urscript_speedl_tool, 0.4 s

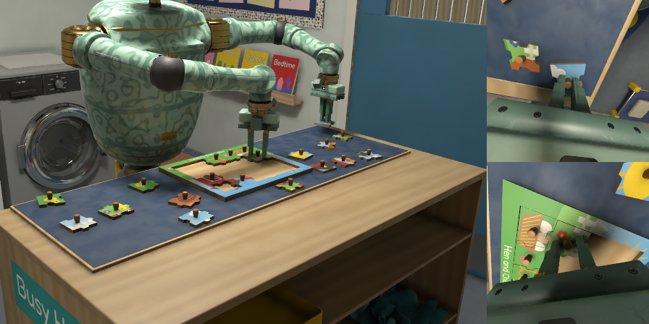R 57 523 1555, 0 100 0, 98 0 -21, 28. L 296 501 1874, 0 100 -1, -69 1 72, 11. Base. Camera 560, 1 34 94, 100 -3 0

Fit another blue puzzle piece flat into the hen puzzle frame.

speedl(in_tool([-0.009, -0.010, -0.067, 0.00, 0.00, 0.01]), a=5) # right
rq_move(189) # right
speedl(in_tool([0.131, -0.045, -0.051, 0.00, 0.00, -0.34]), a=5) # left
rq_move(254) # left
set_base([0.000, 0.000, 0.000])
